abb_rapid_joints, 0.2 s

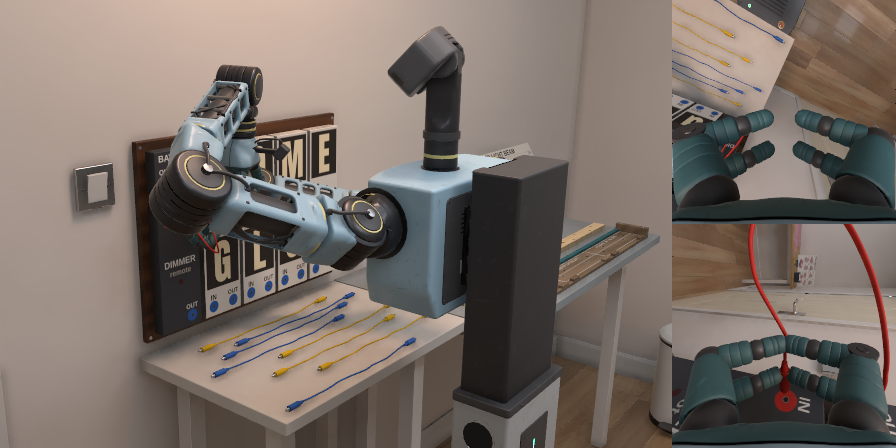R joints 65 7 -59 68 110 -48 -55, 543 184 294, 2 96 -26, -1 26 97, 0, tips 19 -4 106, 19 6 107, -19 10 107, -19 -9 107. L joints 137 67 -95 124 125 -110 -2, 320 242 388, 4 1 -100, -43 90 -1, 18, tips 19 17 109, 19 -17 109, -19 -17 109, -19 17 109. Torso joints 705. Base. Camera -662 1184 741, 60 -75 -27, -78 -63 1
T_ROB_R: MoveAbsJ [65.5,6.9,-58.7,68.5,109.6,-48.0,-54.7], vmax, fine, tool0;
T_ROB_R: g_MoveTo 0.0;
T_ROB_R: Set_thumb [18.6,-3.8,106.2];
T_ROB_R: Set_index [18.6,5.8,106.7];
T_ROB_R: Set_middle [-18.6,10.2,106.6];
T_ROB_R: Set_ring [-18.6,-9.4,106.7];
T_ROB_L: MoveAbsJ [136.9,67.1,-94.9,124.3,125.5,-109.7,-2.0], vmax, fine, tool0;
T_ROB_L: g_MoveTo 17.6;
T_ROB_L: Set_thumb [18.6,17.1,109.4];
T_ROB_L: Set_index [18.6,-16.8,109.1];
T_ROB_L: Set_middle [-18.6,-17.0,109.1];
T_ROB_L: Set_ring [-18.6,16.7,109.2];
Set_torso [704.8];
Set_base [0.0,0.0,0.0];

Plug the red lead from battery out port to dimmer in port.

T_ROB_R: MoveAbsJ [65.7,5.6,-57.8,65.8,110.1,-48.4,-56.5], vmax, fine, tool0;
T_ROB_R: Set_thumb [18.6,7.9,95.2];
T_ROB_R: Set_index [18.6,-13.1,87.5];
T_ROB_R: Set_middle [-18.6,-9.0,88.8];
T_ROB_R: Set_ring [-18.6,9.9,87.8];
T_ROB_L: g_MoveTo 17.9;
T_ROB_L: Set_thumb [18.6,17.2,109.5];
T_ROB_L: Set_index [18.6,-17.0,109.2];
T_ROB_L: Set_middle [-18.6,-16.9,109.5];
T_ROB_L: Set_ring [-18.6,17.0,109.3];
Set_base [0.2,0.0,0.0];
